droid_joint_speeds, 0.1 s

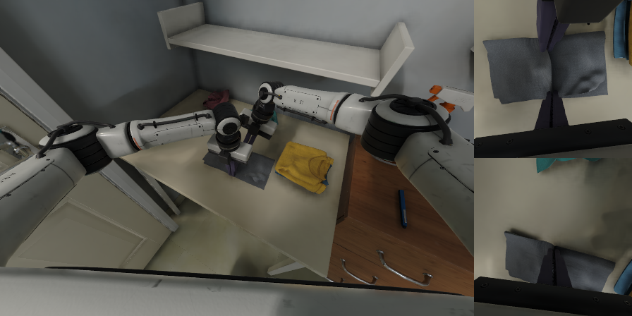R joints 84 6 -103 47 -71 68 -123, 579 -5 817, -4 27 -96, -34 -91 -24, 4. L joints 71 19 -84 90 69 -87 50, 472 38 814, 8 -3 -100, -35 -94 0, 2. Torso joints 348. Base. Head 3 52. Camera 144 4 1310, 62 3 -78, 5 -100 0

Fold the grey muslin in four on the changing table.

[0.00, 0.00, 0.00, 0.01, 0.00, 0.00, 0.00, 0.96, 0.01, 0.00, 0.02, 0.01, 0.01, -0.02, 0.00, 0.96, 0.000, 0.000, 0.000, 0.00, 0.00, 0.00]
